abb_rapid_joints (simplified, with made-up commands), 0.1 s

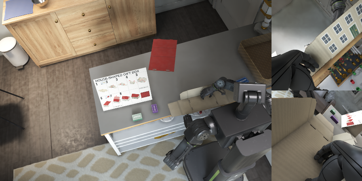R joints 26 28 -49 82 69 -58 -58, 448 -85 755, 0 0 -100, 12 99 0, 44, tips 13 11 104, 17 68 105, 3 68 105, -11 68 102, -23 70 92. L joints -16 40 -54 103 -89 -42 117, 318 125 746, 57 -17 -80, -78 18 -60, 50, tips 13 -8 104, 18 -71 105, 3 -71 106, -11 -71 102, -23 -73 91. Torso joints 773. Base. Camera -323 552 2518, 51 -6 -86, -30 -95 -12
T_ROB_R: MoveAbsJ [25.8,28.3,-48.8,81.5,69.0,-58.0,-57.9], v10, fine, tool0;
T_ROB_R: g_MoveTo 43.7;
T_ROB_R: Set_thumb [12.6,11.3,104.4];
T_ROB_R: Set_index [17.4,67.6,105.4];
T_ROB_R: Set_middle [3.3,67.5,105.2];
T_ROB_R: Set_ring [-10.7,67.8,102.1];
T_ROB_R: Set_little [-22.6,70.1,91.9];
T_ROB_L: MoveAbsJ [-16.0,39.9,-54.3,102.5,-88.5,-42.0,116.9], v10, fine, tool0;
T_ROB_L: g_MoveTo 50.1;
T_ROB_L: Set_thumb [12.8,-8.1,104.2];
T_ROB_L: Set_index [17.8,-70.8,105.0];
T_ROB_L: Set_middle [3.5,-70.7,105.6];
T_ROB_L: Set_ring [-10.7,-71.4,102.3];
T_ROB_L: Set_little [-23.1,-72.8,91.3];
Set_torso [773.3];
Set_base [0.0,0.0,0.0];

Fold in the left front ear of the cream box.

T_ROB_R: MoveAbsJ [26.0,27.6,-49.6,79.9,67.6,-57.9,-57.7], v80, fine, tool0;
T_ROB_R: g_MoveTo 47.2;
T_ROB_R: Set_thumb [12.7,11.4,104.5];
T_ROB_R: Set_index [18.4,74.6,105.4];
T_ROB_R: Set_middle [3.4,67.3,106.4];
T_ROB_R: Set_ring [-10.8,68.0,102.6];
T_ROB_R: Set_little [-22.7,69.3,91.2];
T_ROB_L: MoveAbsJ [-12.5,36.6,-52.8,99.7,-85.7,-40.5,113.1], v150, fine, tool0;
T_ROB_L: g_MoveTo 50.2;
T_ROB_L: Set_thumb [12.9,-7.8,104.2];
T_ROB_L: Set_middle [3.5,-70.9,105.6];
T_ROB_L: Set_ring [-10.7,-71.3,102.3];
Set_torso [772.4];
Set_base [0.0,-0.2,0.0];
